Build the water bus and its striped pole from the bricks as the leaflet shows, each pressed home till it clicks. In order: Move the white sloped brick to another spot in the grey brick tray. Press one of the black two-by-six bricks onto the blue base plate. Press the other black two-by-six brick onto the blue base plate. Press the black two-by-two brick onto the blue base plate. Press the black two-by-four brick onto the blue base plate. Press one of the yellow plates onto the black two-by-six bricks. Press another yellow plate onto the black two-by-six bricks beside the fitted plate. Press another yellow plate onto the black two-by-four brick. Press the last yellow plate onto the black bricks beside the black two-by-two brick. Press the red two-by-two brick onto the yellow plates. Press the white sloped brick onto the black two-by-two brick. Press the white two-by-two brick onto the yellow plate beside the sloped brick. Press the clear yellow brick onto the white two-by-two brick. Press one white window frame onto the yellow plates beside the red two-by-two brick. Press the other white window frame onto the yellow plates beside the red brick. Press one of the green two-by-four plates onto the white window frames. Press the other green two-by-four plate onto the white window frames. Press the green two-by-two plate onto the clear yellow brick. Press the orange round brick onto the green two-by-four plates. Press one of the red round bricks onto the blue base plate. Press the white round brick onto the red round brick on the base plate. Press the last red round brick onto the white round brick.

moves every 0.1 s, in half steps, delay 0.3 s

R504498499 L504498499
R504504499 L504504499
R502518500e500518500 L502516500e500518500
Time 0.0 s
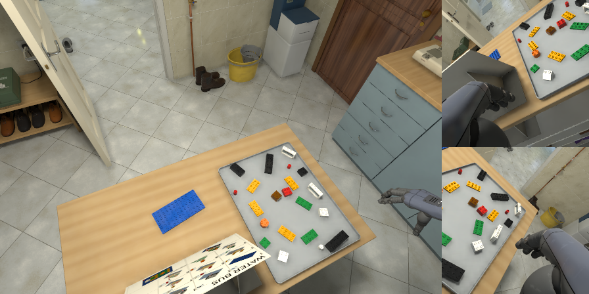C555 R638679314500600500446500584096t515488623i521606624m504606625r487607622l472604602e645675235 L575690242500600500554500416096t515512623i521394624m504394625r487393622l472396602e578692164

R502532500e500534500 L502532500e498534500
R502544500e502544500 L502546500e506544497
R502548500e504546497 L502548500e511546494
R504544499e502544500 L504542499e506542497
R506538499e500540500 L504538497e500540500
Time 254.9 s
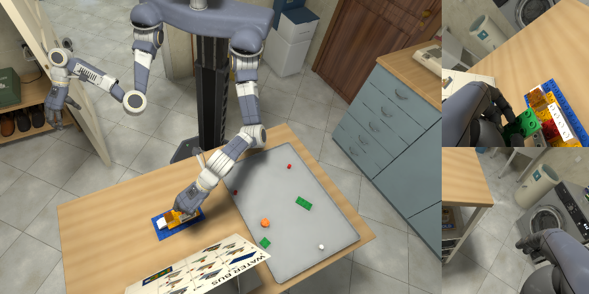C555 R348700421500600500465500406096t515488623i521606624m504606625r487607622l472604602e417685429 L475712332500600499585501552007t517469606i518437607m506456566r490458558l479459553e536697400

L500528502
L503516504
L502506502
Li500503499
hold
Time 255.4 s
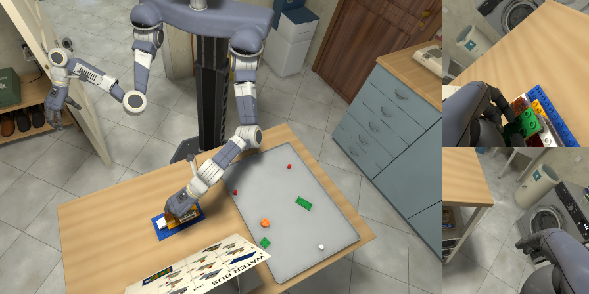C555 R349700421500600500465500406096t515488623i521606624m504606625r487607622l472604602e417685429 L469723333500600500589500545007t517469607i518437607m506456566r490458558l479459553e533700402

hold
hold
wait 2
L501504504
L501508504502500498500
L501508504m500500499
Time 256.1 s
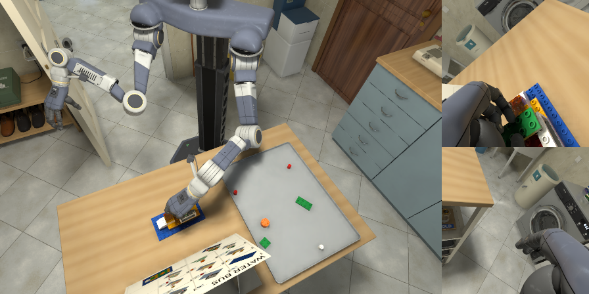C555 R349700421500600500465500406096t515488623i521606624m504606625r487607622l472604602e417685429 L469723333500600499589501546007t517469606i518437607m506456566r490458558l479459553e533700402

L500508502i501504498r500500499l500499499
L501516504502500500500t500496498
L503524506m500500499
L503528507501502494500r500499499
L503534507502502491500t501495499i501505499m500499499l500500499
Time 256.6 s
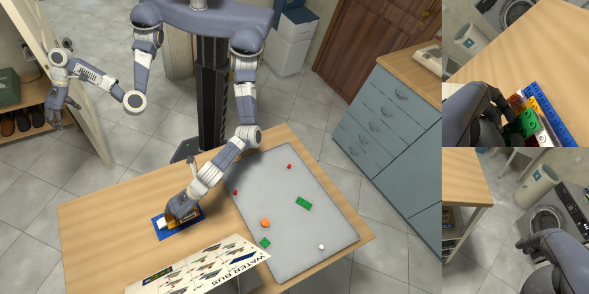C555 R348700421500600500465500406096t515488623i521606624m504606625r487607622l472604602e417685429 L469726333501600500589499546007t517469607i518437607m506456565r490458558l478459552e533701403

L503532507506500499500i501506499m500499499
L503530506508500509500t501493499
L501516504503500506500m500500499r500500499
L500500502499500496500t501493499
L498498502499502494500i501507499
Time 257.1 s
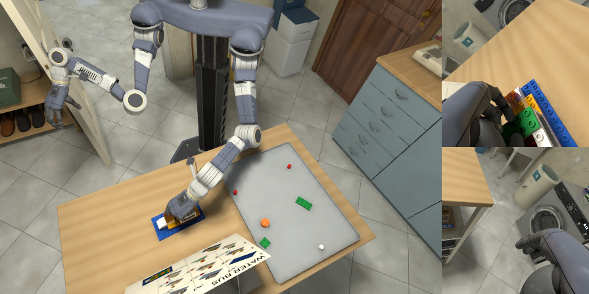C555 R349700421500600500465500406096t515488623i521606624m504606625r487607622l472604602e417685429 L469727333500600501589500546008t517468605i518436605m506455564r490457557l478459551e532701403

hold
hold
hold
Lt501495497i501505498
Lt500498499i500502499
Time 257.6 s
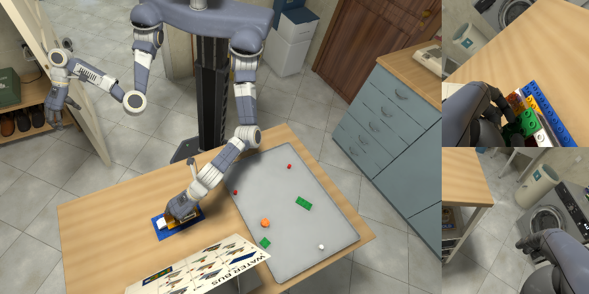C555 R348700421500600500465500406096t515488623i521606624m504606625r487607622l472604602e417685429 L469727333501600501589499545007t517469607i518437607m506455563r490457556l478459551e532701403

Lt500501500i500499500
Lt500502500i500498500
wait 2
L500498502
L500494502
L502486502i500499501
L513476504498498500500t500501500m500501503r500501502l500501501
L527472505498496500500m500501506r500501504l500501503e520494498
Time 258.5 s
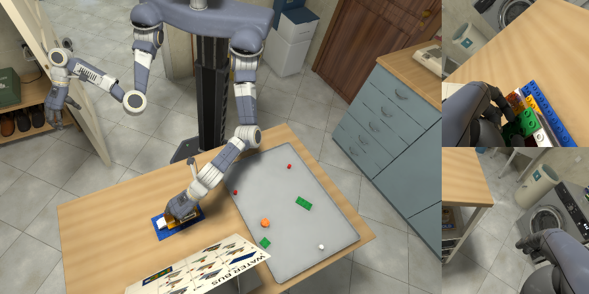C555 R349700421500600500465500406096t515488623i521606624m504606625r487607622l472604602e417685429 L469727333501600501589499545010t517470606i518435607m506455563r490457556l478459551e532701403

L551480509500494500500t500501500r500503505l501503504
L569492511500494500500m500500506r500501506l501501505
L586502512500492500500m500500506
L596508514500490500500r500499503l501500503
L601514516500490500500r500500502l500500502
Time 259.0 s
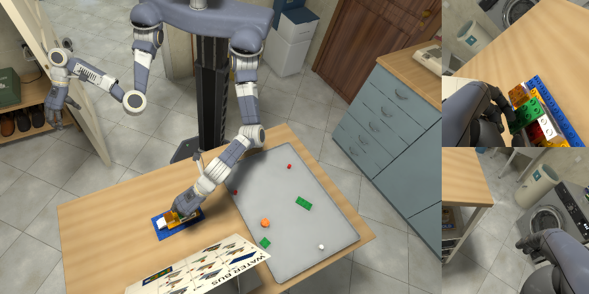C555 R348700421500600500465500406096t515488623i521606624m504606625r487607622l472604602e417685429 L477722334501600500588499548011t517471606i518435608m506456568r490459560l478461554e536701403

L603514515500490500500l500500502
L603514515500488500500r500501501
L603512515500488500500r500501501
L603512515500490500500
L603514515500490500500
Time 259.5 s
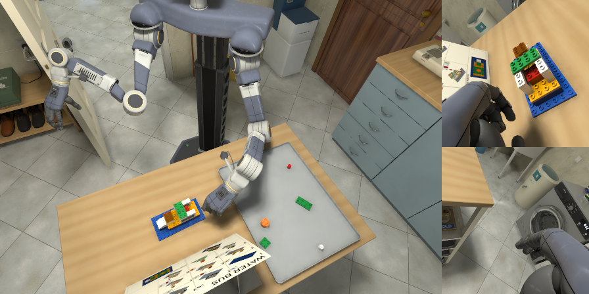C555 R349700421500600500465500406096t515488623i521606624m504606625r487607622l472604602e417685429 L504725337500600500583500556011t517471606i518435608m506456574r490459565l479461559e546708414

L603514515500488500500e530504527
L603514515500488500500
L603512515500490498500
L603512517500490498500
L603512515500490500500
